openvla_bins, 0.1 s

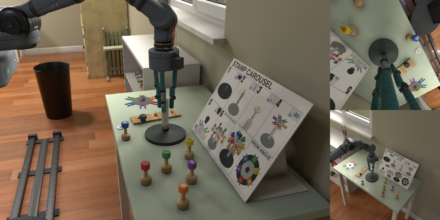R 0 -16 1111, 2 91 41, -94 15 -30, 33. Camera 570, -1 -91 -42

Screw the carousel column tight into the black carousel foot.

128 128 128 128 90 110 65
